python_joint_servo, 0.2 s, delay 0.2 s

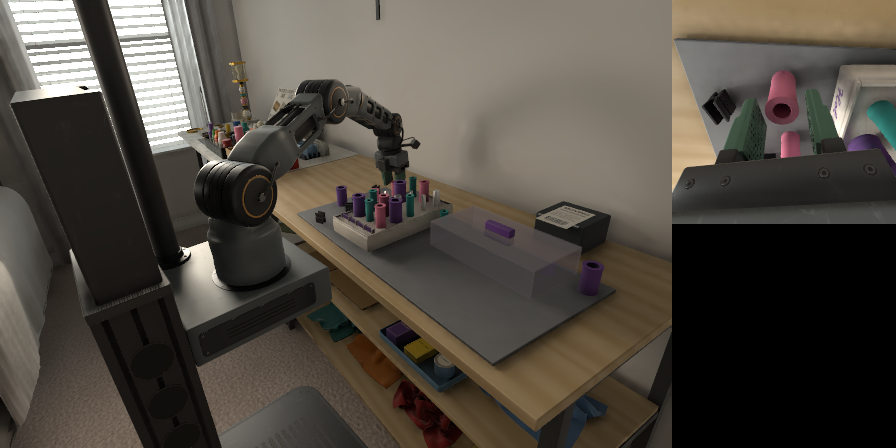R joints -20 62 55 -3 56 15, 657 214 70, 13 1 -99, 11 -99 0, 41. Torso joints 480. Base. Camera -175 -673 510, 50 75 -43, 81 -59 -8
arm.servo_j([-0.355, 1.089, 0.952, -0.044, 0.973, 0.266])
arm.gripper.move(0.041)
torso.move(0.480)
base.move(0.000, 0.000, 0.000)

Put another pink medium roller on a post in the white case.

arm.servo_j([-0.355, 1.105, 0.951, -0.043, 0.959, 0.257])
arm.gripper.move(0.024)
